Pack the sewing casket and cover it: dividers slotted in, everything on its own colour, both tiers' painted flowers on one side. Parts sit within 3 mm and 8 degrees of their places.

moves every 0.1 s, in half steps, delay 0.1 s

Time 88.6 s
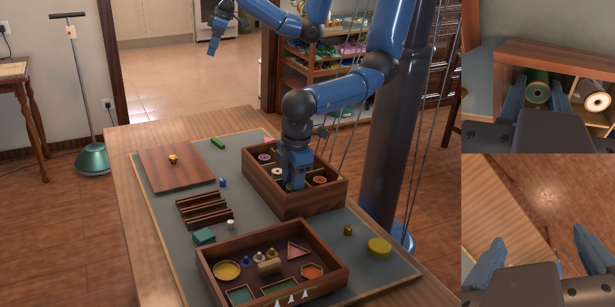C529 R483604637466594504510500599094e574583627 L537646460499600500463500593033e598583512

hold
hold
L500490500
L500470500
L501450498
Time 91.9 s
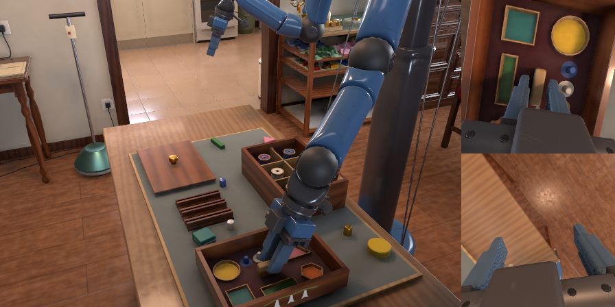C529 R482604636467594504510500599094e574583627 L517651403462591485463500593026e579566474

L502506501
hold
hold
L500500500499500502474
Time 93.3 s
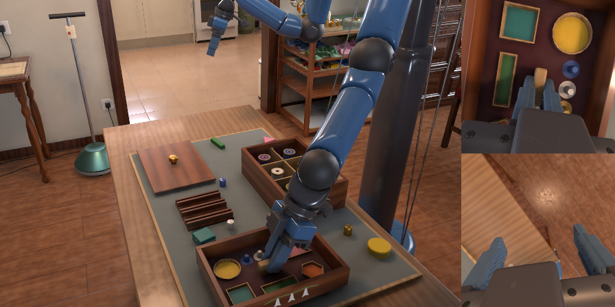C529 R482604636467594504510500599094e574583627 L517651403462591485463499593014e579566474

L506406522498488499500
L509400534499484502500
L510408540499478502500
L512432553499470502500
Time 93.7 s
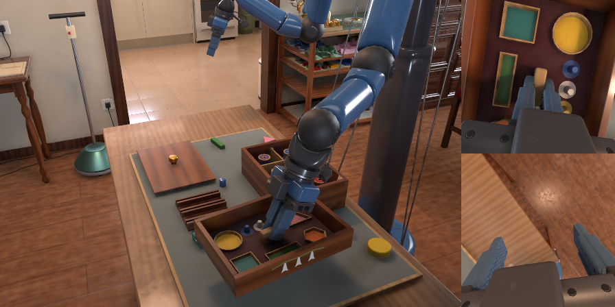C529 R482604636467594504510500599094e574583627 L519632409464591481452500588014e584573484

L516456569499460502500
L522474583500452500500
L524480594500448500500
L526486599499446502500
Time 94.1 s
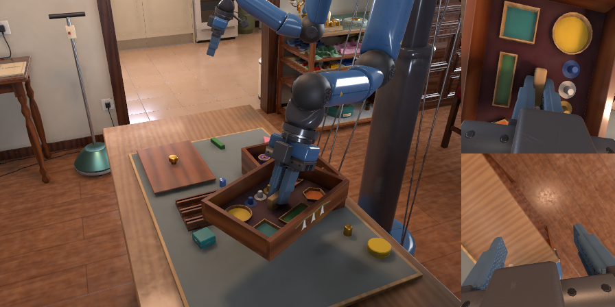C529 R482604636467594504510500599094e574583627 L523624425473591470426500567014e591580500

L526490601499446502500
L526496601499446502500
L528500599502446501500
L528504599502446501500
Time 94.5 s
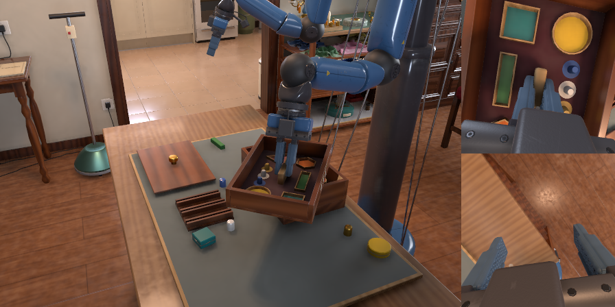C529 R483604637467594504510500599094e574583627 L529623447488591461405500530014e600583514

L526508601500446500500
L526514599500448500500
L525516596499450502500
L522516583499456502500
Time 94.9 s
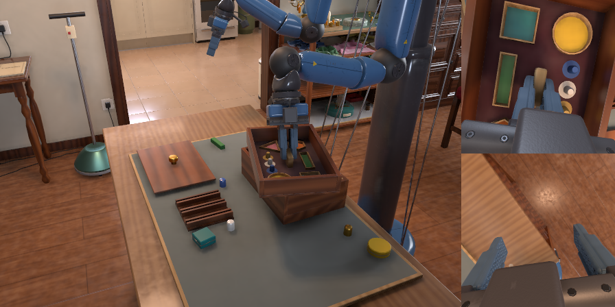C529 R482604636467594504510500599094e574583627 L535625469505591459401500489014e606584519

L519516567502466501500
L512512547502476501500
L506506529500484500500
L504502514
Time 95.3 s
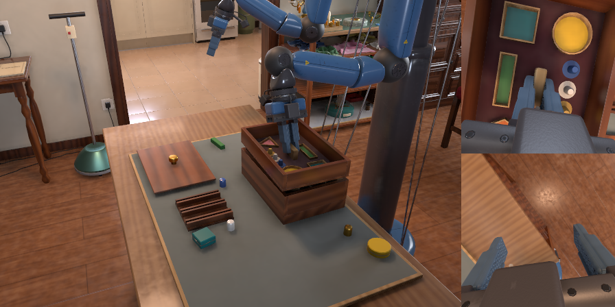C529 R483604636467594504510500599094e574583627 L538629482513591462406499465014e608584520

hold
L499496502
hold
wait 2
L502504501499500498500
